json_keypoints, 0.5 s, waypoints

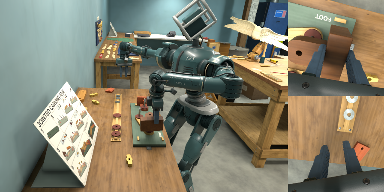R 274 -420 161, 2 -1 -100, 99 -14 2, 25. L 437 191 138, -8 -2 -100, 48 88 -6, 35. Base. Camera 1030 909 631, -54 -75 -38, -83 56 6
{"right": {"points": [271.4, -418.9, 280.8, 251.3, -416.5, 160.3, 296.3, -422.7, 161.3]}, "left": {"points": [446.7, 193.1, 257.8, 450.7, 214.9, 136.7, 424.1, 166.4, 139.8]}, "base": [0.0, 0.0, 0.000]}

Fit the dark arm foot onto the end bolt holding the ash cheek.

{"right": {"points": [271.5, -418.8, 281.0, 251.5, -416.4, 160.5, 296.5, -422.6, 161.5]}, "left": {"points": [445.5, 192.4, 245.4, 441.0, 198.6, 125.2, 431.1, 180.7, 126.4]}, "base": [0.0, -0.1, 0.000]}
